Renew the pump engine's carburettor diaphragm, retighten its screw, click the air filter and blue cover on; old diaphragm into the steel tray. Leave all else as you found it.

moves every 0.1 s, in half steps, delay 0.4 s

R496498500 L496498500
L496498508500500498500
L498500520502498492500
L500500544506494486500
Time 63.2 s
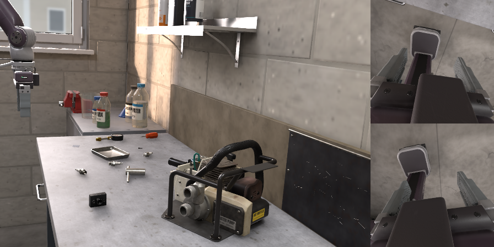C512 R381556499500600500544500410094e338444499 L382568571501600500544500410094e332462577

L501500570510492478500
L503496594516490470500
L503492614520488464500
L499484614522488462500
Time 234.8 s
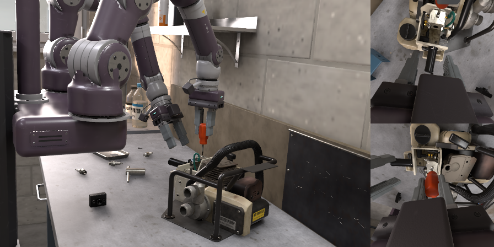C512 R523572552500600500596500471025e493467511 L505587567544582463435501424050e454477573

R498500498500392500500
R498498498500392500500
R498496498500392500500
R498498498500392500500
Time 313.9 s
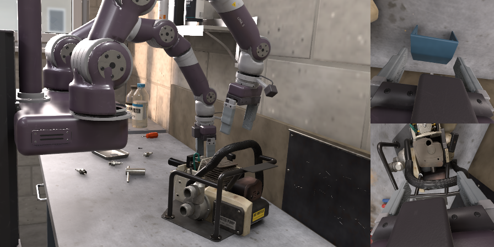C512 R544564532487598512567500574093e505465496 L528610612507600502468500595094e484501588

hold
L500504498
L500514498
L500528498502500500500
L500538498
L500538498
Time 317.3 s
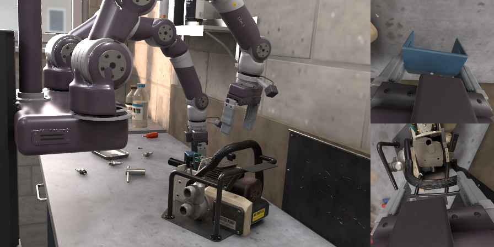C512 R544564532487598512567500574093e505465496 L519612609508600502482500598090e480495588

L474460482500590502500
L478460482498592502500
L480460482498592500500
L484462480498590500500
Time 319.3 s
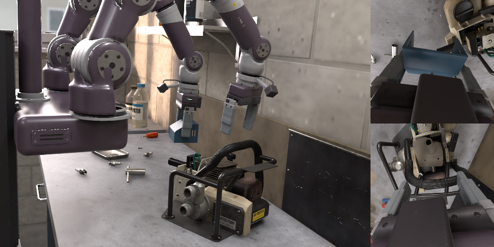C512 R544564532487598512567500574093e505465496 L508578577493600500505501400089e470467564

L522500444500546498500
L516500460498532498500
L508498474498520500500
L502498488
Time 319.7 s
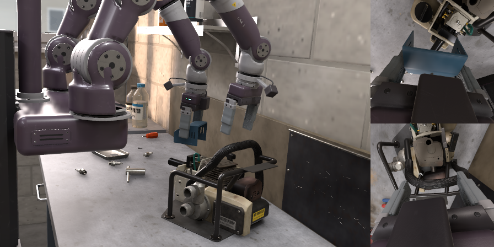C512 R544564532487598512567500574093e505465496 L514577564494600504451500413089e472468556

hold
hold
hold
L498498500
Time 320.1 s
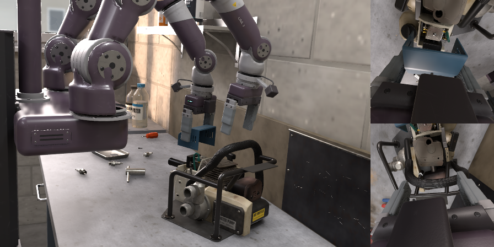C512 R544564532487598512567500574093e505465496 L517577556495600505433500426089e474468552

L498502500498502500500
L498510502494502502500
L496518502492502504500
L496526502492504504500
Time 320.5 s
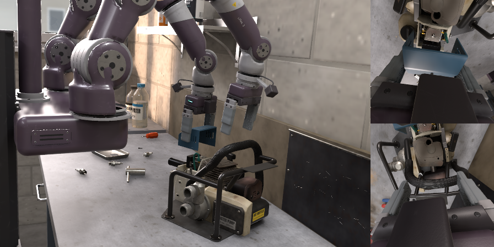C512 R544564532487598512567500574093e505465496 L517578556495600505434500425089e474468552

L498532502494502504500
L498532500
L496532498
L498530498
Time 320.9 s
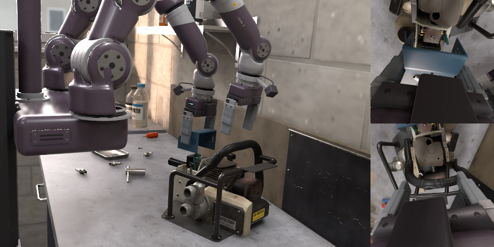C512 R544564532487598512567500574093e505465496 L517582556492600500432494427089e476472554

L500522498
L500514496
L502508498
L502504502
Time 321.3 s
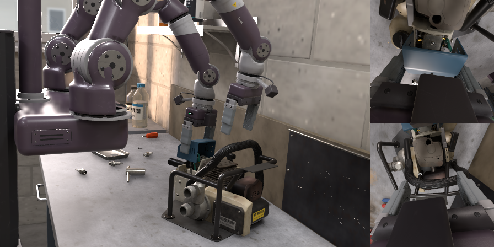C512 R544564532487598512567500574093e505465496 L517589556491600499432493427089e480477555

L502500504
L502498504502500498500
L502500502504500496500
L500500502506502494500
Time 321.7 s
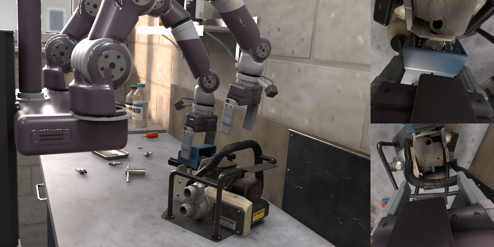C512 R544564532487598512567500574093e505465496 L518592556491600499432493427089e481479555

L500500502506502494500
L500502502506500494500
L500504502504500494500
L500506502
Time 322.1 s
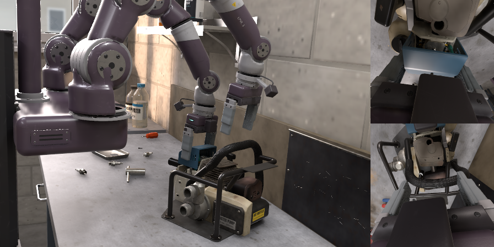C512 R544564532487598512567500574093e505465496 L518592556493600501432496427089e481479554

L498508502502500498500
L498512502
L498514502
hold
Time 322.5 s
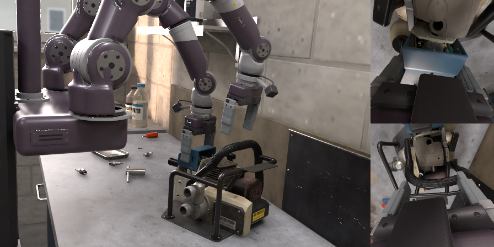C512 R544564532487598512567500574093e505466496 L518593556496600503431499427089e481479553

L498514502
hold
hold
L498512504
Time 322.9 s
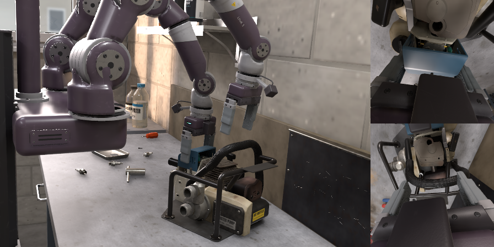C512 R543564532487598512567500574093e505466496 L518594555496600504432500427089e481479553

L498508504
L498504502
L498498502
L498494502
L498492502
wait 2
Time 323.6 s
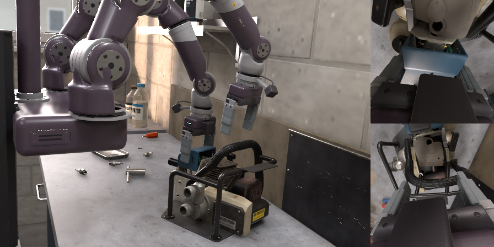C512 R544564532487598512567500574093e505466496 L518594555496600504432500427089e481479553

L498492502500500500510
hold
hold
hold
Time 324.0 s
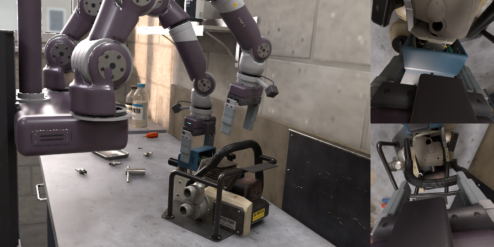C512 R544564532487598512567500574093e505465496 L518594555496600504432500427089e480479553

R496498498 L498496500
R492494496 L498488500
R484488492 L498474500
R474480488 L498460500
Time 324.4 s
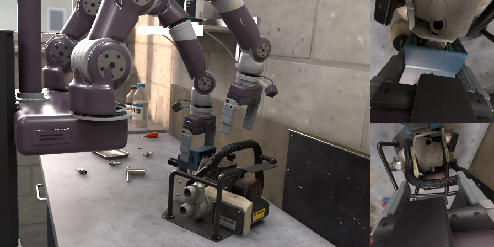C512 R544564532487598512567500574093e505465496 L518593556496600504432500427094e480478553

R464474484 L492450498
R458470482 L484448494
R460470482 L470448486
R466472482 L454450478
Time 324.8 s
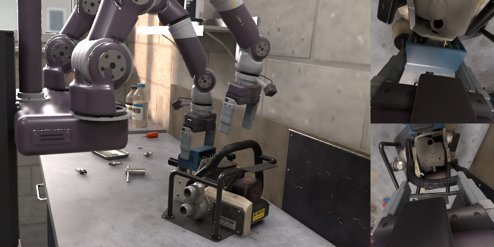C512 R542562531487598512567500574093e502463494 L518589556496600504432500427094e478475553

R472478486 L442454472
R480486492 L436456470
R490492496 L444462474
L460472482
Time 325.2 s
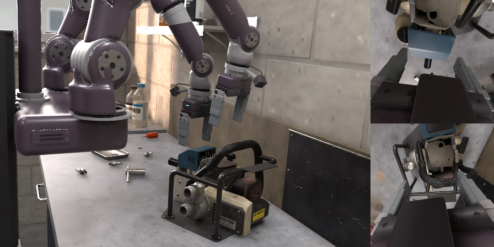C512 R534556527488598512567499574093e495457490 L514578554496600504432501427094e470465551

R498498500 L478484488
hold
hold
hold
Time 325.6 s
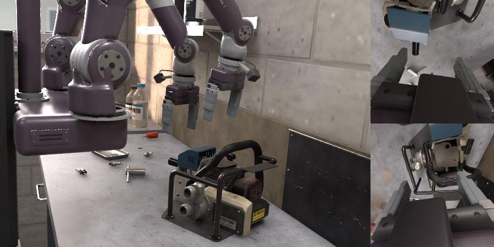C512 R530554525487598512567500574093e493455489 L502569548497600504432501427094e459457549

hold
hold
L496498500
R496498500 L496498500
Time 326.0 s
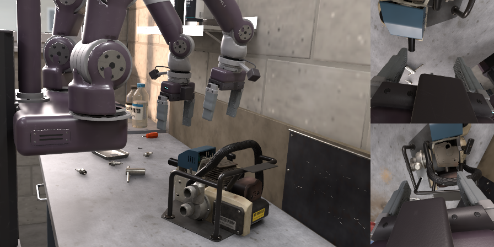C512 R531554525487598512567500574093e492455489 L500568547496600504432500427094e458457548

L496500500
hold
hold
hold
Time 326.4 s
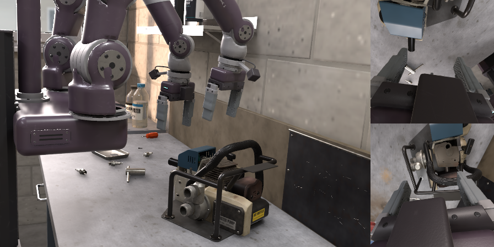C512 R530554525487598512567500574093e492455489 L500568547496600504432500427094e458457548

hold
hold
hold
hold
